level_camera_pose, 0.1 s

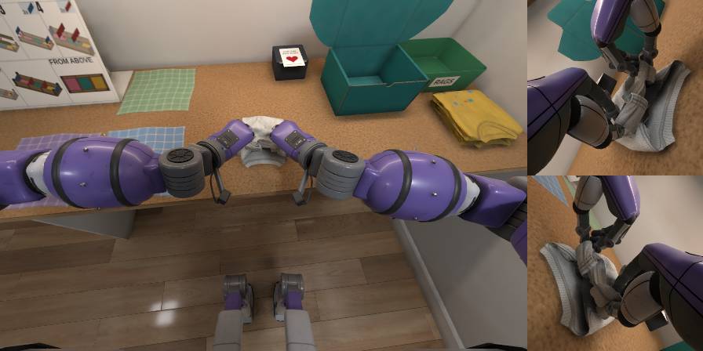R 50 395 311, 0 83 56, -67 -41 62, 0, tips 16 42 122, 21 59 125, 4 56 124, -13 53 122. L -57 395 313, 1 83 56, -68 41 -61, 0, tips 16 -44 122, 21 -57 125, 4 -53 124, -12 -52 121. Base. Head 0 62. Camera 444, 0 88 47, 100 0 0
R512599328500583556433459562000t500500500i500500500m500500500r500500500 L486599328501583556432541439000t500500500i500500500m500500500r500500500 B500500500 E500500

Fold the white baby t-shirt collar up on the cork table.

R512600327500579561434454559000t501506498i499492497m500499500 L486600327500579561433545442000t501493497i499508497
